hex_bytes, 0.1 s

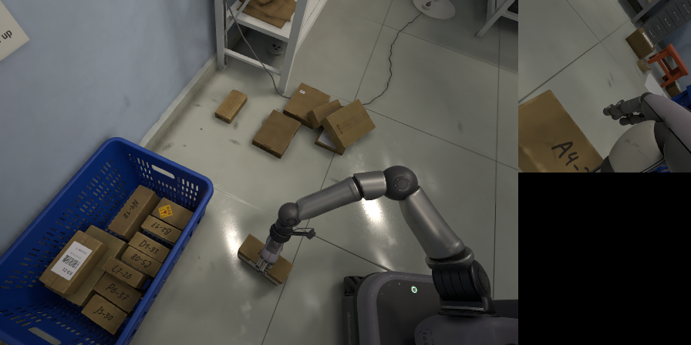R 125 898 142, 0 100 0, -48 0 -88, 81, tips 12 -9 103, 18 87 105, 4 92 103, -10 94 100. Base. Camera 1104, 9 89 45, 100 -10 0

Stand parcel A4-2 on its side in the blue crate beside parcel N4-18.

800800800800800800000800800800800800800800800800800800800800800800
